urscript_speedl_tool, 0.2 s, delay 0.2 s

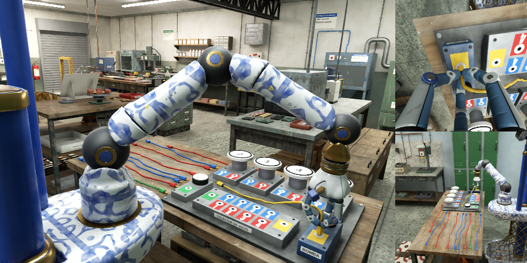R 328 405 637, -1 100 8, -23 -8 97, 3, tips 0 -10 144, 10 4 144, -7 3 143. Base. Camera 1363, 1 26 96, 100 -3 0

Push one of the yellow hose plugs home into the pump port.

speedl(in_tool([0.003, 0.002, 0.009, 0.00, 0.00, 0.00]), a=5)
rq_move(255)
set_thumb([0.000, 0.005, -0.005])
set_index([-0.009, -0.005, -0.005])
set_middle([0.000, -0.005, -0.005])
set_base([0.000, 0.000, 0.00])
